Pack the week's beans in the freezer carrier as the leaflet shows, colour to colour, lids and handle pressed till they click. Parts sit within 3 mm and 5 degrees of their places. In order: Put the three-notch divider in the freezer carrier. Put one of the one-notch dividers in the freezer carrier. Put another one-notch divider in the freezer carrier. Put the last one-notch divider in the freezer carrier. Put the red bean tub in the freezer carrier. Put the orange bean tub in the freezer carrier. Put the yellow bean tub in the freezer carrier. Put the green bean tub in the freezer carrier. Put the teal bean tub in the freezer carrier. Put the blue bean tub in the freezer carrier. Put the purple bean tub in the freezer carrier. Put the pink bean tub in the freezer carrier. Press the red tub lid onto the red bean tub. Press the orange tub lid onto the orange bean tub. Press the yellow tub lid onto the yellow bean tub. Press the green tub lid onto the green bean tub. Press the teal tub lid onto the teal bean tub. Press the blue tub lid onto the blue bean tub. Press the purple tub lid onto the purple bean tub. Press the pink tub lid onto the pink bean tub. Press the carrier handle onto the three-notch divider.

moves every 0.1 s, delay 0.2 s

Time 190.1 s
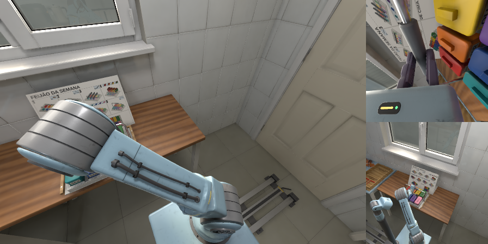C546 R394628355457539582517592465021e457545285

hold
hold
R500500500
hold
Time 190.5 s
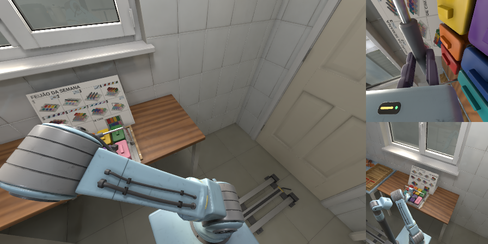C546 R396630350455524586511597478021e453549279

hold
hold
R500499499
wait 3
R500507499
R500513499
R500514499
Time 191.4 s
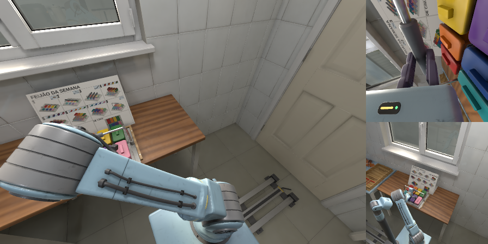C546 R396630350455525586511597478021e453549279

R501510500
R500511501
R500513501
hold
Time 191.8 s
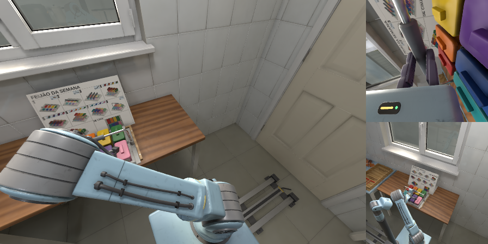C546 R396633350455523586510597479021e450552279

hold
R500508501
R500504501
R500499501
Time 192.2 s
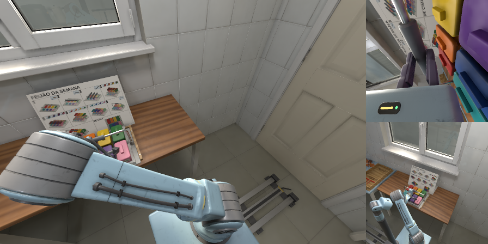C546 R396633350455522587509598480021e449553279

R500496501
hold
R500495501
hold
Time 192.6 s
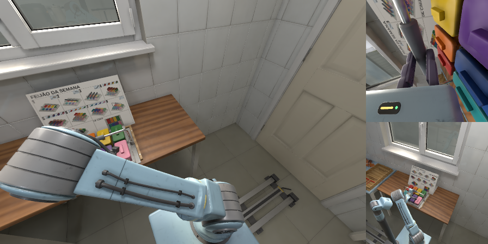C546 R396633350455525586512597478020e451551279

hold
R500498501
R500501501500500501513
hold
R500501501
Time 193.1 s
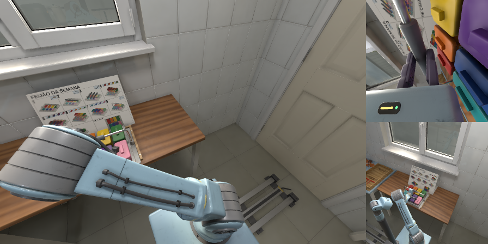C546 R396633350455526586512597477021e451551280

hold
R501500498
R506497488
R512494476500500500538
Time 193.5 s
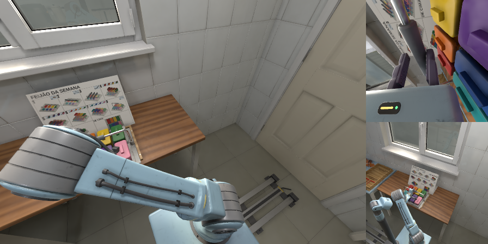C546 R396634350455525586511597477034e451551280

R517489468
R518486465e519482477
R519483464e522481476
R517484467
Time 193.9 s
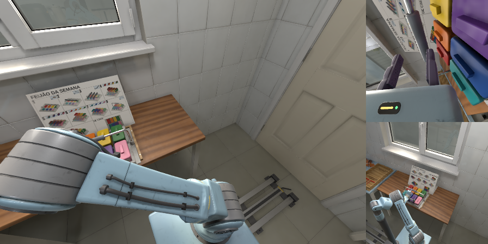C546 R402630339455525586511597477054e455547275

R514486473
R510490480
R506495489
hold
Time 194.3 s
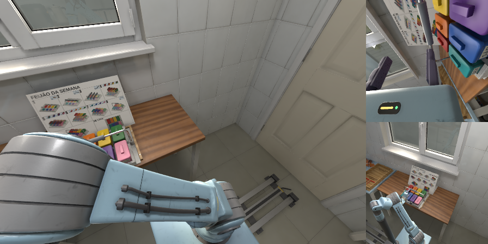C546 R409624326455525586511597477072e464539267

hold
hold
hold
hold
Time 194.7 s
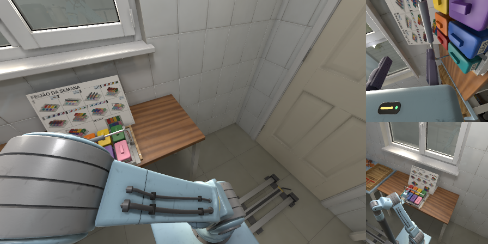C546 R410623324455525586511597477072e466538265

hold
hold
hold
hold
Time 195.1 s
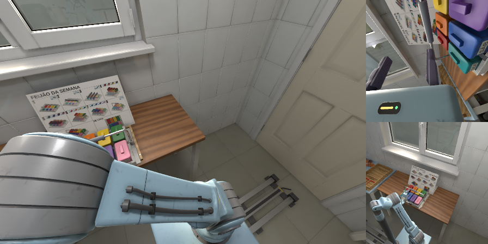C546 R410623324455525586511597477072e466538265

hold
hold
hold
hold
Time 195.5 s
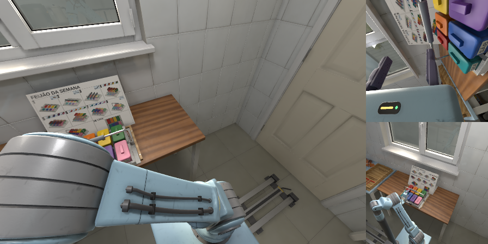C546 R410623324455525586511597477072e466538265

done
